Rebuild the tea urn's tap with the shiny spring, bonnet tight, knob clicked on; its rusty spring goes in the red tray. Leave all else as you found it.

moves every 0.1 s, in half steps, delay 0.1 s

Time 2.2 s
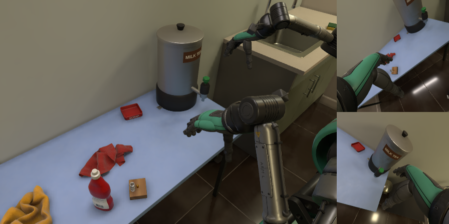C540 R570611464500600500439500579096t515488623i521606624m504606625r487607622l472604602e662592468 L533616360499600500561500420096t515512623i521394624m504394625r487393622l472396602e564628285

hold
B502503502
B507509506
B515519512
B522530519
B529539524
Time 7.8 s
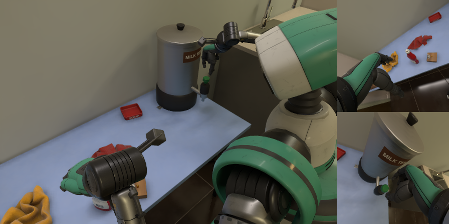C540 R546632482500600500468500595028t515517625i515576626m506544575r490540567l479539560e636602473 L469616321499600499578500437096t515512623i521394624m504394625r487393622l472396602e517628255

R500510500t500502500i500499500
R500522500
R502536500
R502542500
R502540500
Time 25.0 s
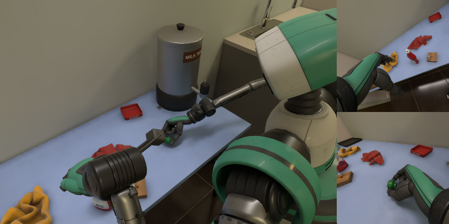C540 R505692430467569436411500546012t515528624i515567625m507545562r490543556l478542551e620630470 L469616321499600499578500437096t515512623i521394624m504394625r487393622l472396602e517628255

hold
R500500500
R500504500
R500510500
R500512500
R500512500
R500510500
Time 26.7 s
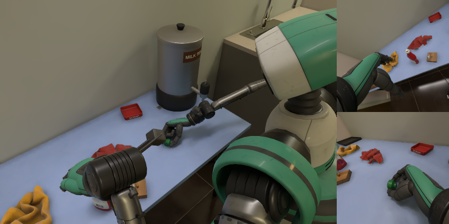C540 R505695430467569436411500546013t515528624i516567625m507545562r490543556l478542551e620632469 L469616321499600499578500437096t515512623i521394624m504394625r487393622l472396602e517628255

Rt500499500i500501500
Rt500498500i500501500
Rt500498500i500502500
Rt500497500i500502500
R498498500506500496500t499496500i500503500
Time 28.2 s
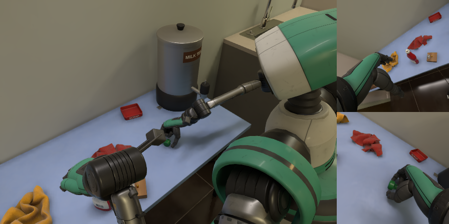C540 R505694429488596476411500546022t514521624i515573625m506544573r490540564l479540558e607633468 L469616321499600499578500437096t515512623i521394624m504394625r487393622l472396602e517628255

R496498494535500482500
R498500492535500480500l500499501
R498500492535500480500
R496500492537500480500
R496500492535502480500
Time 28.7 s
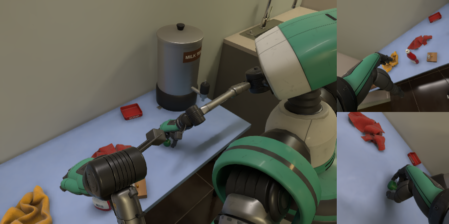C540 R505694429503600507411500546022t514521624i515573625m506543574r490540566l478539560e592633464 L469616321499600499578500437096t515512623i521394624m504394625r487393622l472396602e517628255

R498502492535500480500e431484475
R498502492535500480500e429472474
R496502494537500482500e424466470
R496502492535500482500e426468464
R498504492535500480500e430470460
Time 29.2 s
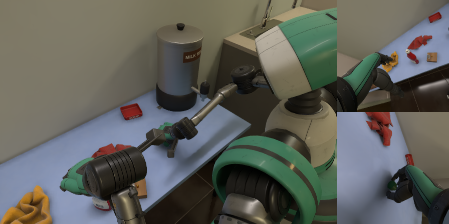C540 R504694429519591537411499546022t514521624i515573625m506543574r490540566l478539560e575627457 L469616321499600499578500437096t515512623i521394624m504394625r487393622l472396602e517628255

R498502492535500480500e434470455
R498502494531500484500e442472455
R498502496525500487500e452476460
R500500498518500491500
R500502498510500493500
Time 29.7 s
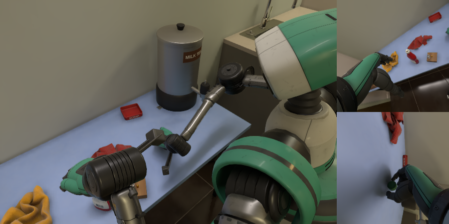C540 R504694428530575559411500546022t514521624i515573625m506543574r490540566l478539560e562621447 L469616321499600499578500437096t515512623i521394624m504394625r487393622l472396602e516629255

hold
R500500500502500498500
hold
hold
R500498502t501502500i500497500
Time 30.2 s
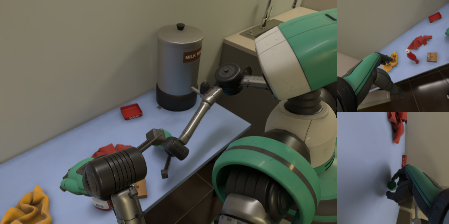C540 R504694428532572562411500546022t514521624i515573625m506543574r490540566l478539560e561621446 L469616321499600499578500437096t515512623i521394624m504394625r487393622l472396602e516628255

R500496504t501504500i500495500
R500494504t500504500i500495500
Rt500504500i500494500
Rt500503500i500494500
Rt500501500i500497500
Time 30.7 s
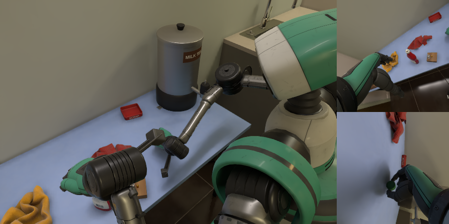C540 R504693429532572562411500546015t515525624i515568626m506543574r490540566l478539560e561621446 L469616321499600499578500437096t515512623i521394624m504394625r487393622l472396602e516628255

Rt500503499i500496498r500500499
Rt501508498i501492497m500500497r500500498l501501498
R500500500t501512497i502489497r500500497
Rm500500497r500500497l501501497
R500500500i501490498m500500497r500500497
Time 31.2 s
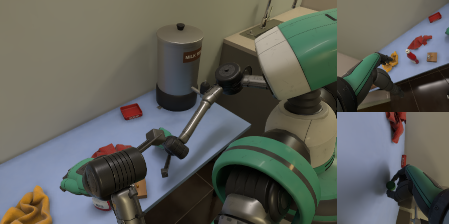C540 R504693429532572562411500546014t515526624i516566625m506543572r490540564l479540558e561621446 L469616321499600499578500437096t515512623i521394624m504394625r487393622l472396602e516628255

R500494500m500500497r500500497l500500498
R502484502m500500497r500500497l500500498
R506476502
R510476503496500502500m500500497r500500497l500501498
R512480505490500507500
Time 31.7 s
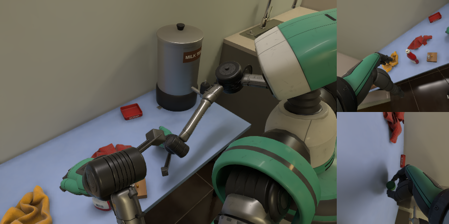C540 R505690429532572562411500546014t515526624i515566625m506543568r490540560l479540555e562618448 L469616321499600499578500437096t515512623i521394624m504394625r487393622l472396602e516628255

R510486505485502511500m500500497r500501497l500501498
R506492506477502513500
R504496506471502516500m500501498l500501498e534476538
R506496506469502518500m500501498r499501499
R508494506467502520500
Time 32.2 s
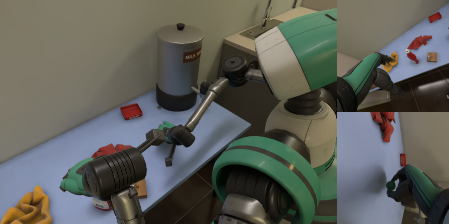C540 R506689430524585547412499547014t515526624i515566625m506544564r490541557l478541552e570614457 L469616321499600499578500437096t515512623i521394624m504394625r487393622l472396602e517628255

R508496506467500520500
R508496508467500520500m500501500r500502499
R508498508467502518500
R508496508467502518500
R510498509467502520500
